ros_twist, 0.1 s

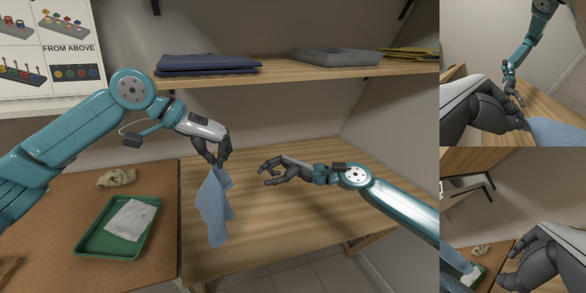R 419 -223 272, -5 93 -37, 100 6 0, 17, tips 15 24 125, 16 69 125, 6 43 75. L 399 -67 383, -4 -21 -98, 19 96 -21, 0, tips 12 -41 125, 21 -50 126, 4 -50 125. Base. Head -12 38. Camera 146 -18 634, 77 -16 -62, -21 -98 0

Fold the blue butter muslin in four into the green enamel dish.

right_twist: {linear: {x: 0.004, y: 0.059, z: 0.011}, angular: {x: 0.18, y: 0.16, z: 0.00}}
right_gripper: {position: 0.011}
right_thumb: {thumb_x: 0.001, thumb_y: -0.053, thumb_z: 0.019}
right_index: {index_x: 0.000, index_y: 0.037, index_z: 0.008}
right_middle: {middle_x: 0.000, middle_y: 0.000, middle_z: 0.000}
left_twist: {linear: {x: 0.000, y: 0.000, z: 0.000}, angular: {x: 0.00, y: 0.00, z: 0.00}}
left_gripper: {position: 0.000}
left_thumb: {thumb_x: 0.000, thumb_y: 0.000, thumb_z: 0.000}
left_index: {index_x: 0.000, index_y: 0.000, index_z: 0.000}
left_middle: {middle_x: 0.000, middle_y: 0.000, middle_z: 0.000}
cmd_vel: {linear: {x: 0.000, y: 0.000}, angular: {z: 0.00}}
head: {pan: 0.00, tilt: 0.00}
